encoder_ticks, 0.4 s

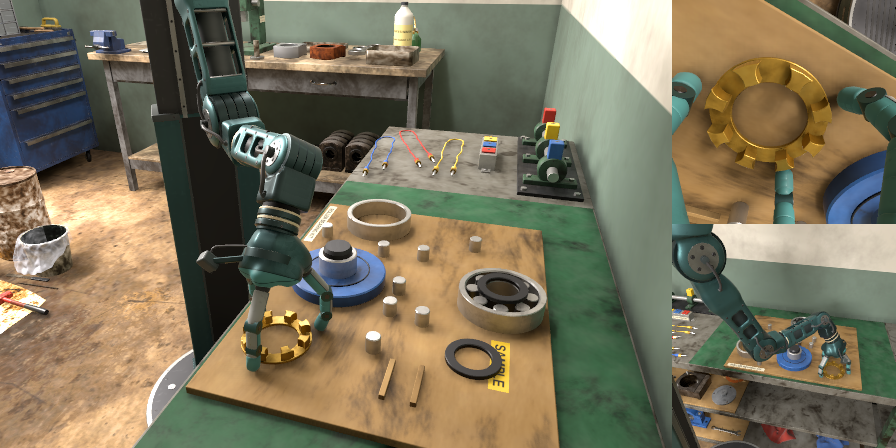R joints -11 19 80 -31 -73 -127, 534 34 28, 0 0 -100, -77 63 0, 114, tips 0 -81 152, 50 29 153, -50 29 152. Torso joints 782. Base. Camera 1130 -70 502, -85 27 -46, 31 95 -1
1921,2259,2957,1693,1219,603,114,0,-81,152,50,29,153,-50,29,152,782,0,0,2048

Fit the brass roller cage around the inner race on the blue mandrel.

1921,2259,2959,1693,1219,603,91,0,-69,153,40,23,153,-40,23,152,782,0,0,2048
